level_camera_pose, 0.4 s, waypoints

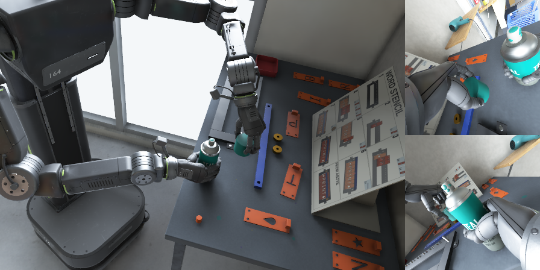R 117 714 588, 65 16 75, 76 0 -66, 20, tips 14 23 102, 17 58 104, 4 54 104, -10 60 102, -23 71 92. L 200 678 616, 0 100 0, -48 0 88, 43, tips 13 -12 104, 21 -66 105, 5 -69 105, -8 -35 47, -18 -35 43. Base. Camera 776, 9 73 68, 99 -12 0
R529679397565516575576500434020t500500500i500500500m500500500r500500500l500500500 L550670404500600500452500588043t500500500i500500500m500500500r500500500l500500500 B500500500

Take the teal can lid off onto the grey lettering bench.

R529679397564516575576500435005t500528489i500482495m500494498r500495499l500497500 L550686404500600500453501588029t504461485i498520495m500522493 B500501500
